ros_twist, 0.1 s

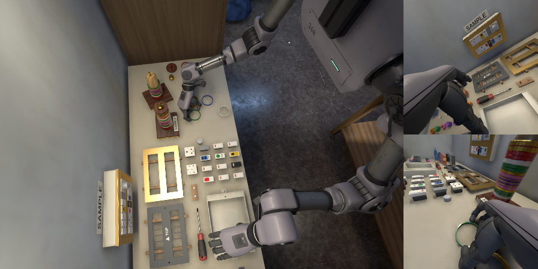R 389 -199 5, -28 37 -88, 84 54 -4, 36, tips 16 12 114, 24 81 115, 5 43 74, -11 40 66, -27 37 59. L 433 359 258, 0 0 -100, -100 0 0, 96, tips 15 12 123, 26 -105 124, 5 -106 125, -16 -106 122, -40 -102 103. Base. Camera 505 304 1062, -11 -34 -93, -95 30 0

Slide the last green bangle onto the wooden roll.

right_twist: {linear: {x: 0.000, y: 0.000, z: 0.000}, angular: {x: 0.00, y: 0.00, z: 0.00}}
right_gripper: {position: 0.029}
right_thumb: {thumb_x: 0.001, thumb_y: 0.028, thumb_z: 0.021}
right_index: {index_x: 0.000, index_y: -0.044, index_z: 0.006}
right_middle: {middle_x: 0.000, middle_y: 0.000, middle_z: 0.000}
right_ring: {ring_x: 0.000, ring_y: 0.000, ring_z: 0.000}
right_little: {little_x: 0.002, little_y: 0.001, little_z: -0.011}
left_twist: {linear: {x: 0.000, y: 0.000, z: 0.000}, angular: {x: 0.00, y: 0.00, z: 0.00}}
left_gripper: {position: 0.096}
left_thumb: {thumb_x: 0.000, thumb_y: 0.000, thumb_z: 0.000}
left_index: {index_x: 0.000, index_y: 0.000, index_z: 0.000}
left_middle: {middle_x: 0.000, middle_y: 0.000, middle_z: 0.000}
left_ring: {ring_x: 0.000, ring_y: 0.000, ring_z: 0.000}
left_little: {little_x: 0.000, little_y: 0.000, little_z: 0.000}
cmd_vel: {linear: {x: 0.000, y: 0.000}, angular: {z: 0.00}}
